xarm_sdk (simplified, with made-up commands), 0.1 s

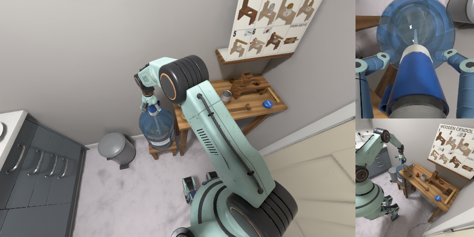R 538 259 6, -1 0 -100, 77 64 -1, 74, tips 0 -45 146, 39 22 146, -39 23 146. Base. Camera 40 196 685, 50 -10 -86, -20 -98 0
arm.set_servo_cartesian([538.1, 259.3, 5.7, -179.6, -0.3, 129.6])
arm.set_gripper_position(440)
arm.move_thumb(0.0, -44.7, 146.0)
arm.move_index(39.0, 22.3, 146.3)
arm.move_middle(-38.7, 22.6, 146.0)
base.move(0.0, 0.0, 0.0)

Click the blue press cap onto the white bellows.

arm.set_servo_cartesian([538.1, 259.4, 8.2, -179.6, -0.4, 129.6])
arm.set_gripper_position(443)
arm.move_thumb(0.0, -44.9, 146.0)
arm.move_index(38.9, 22.2, 146.4)
arm.move_middle(-39.1, 22.7, 146.1)
base.move(-0.2, 0.1, 0.0)
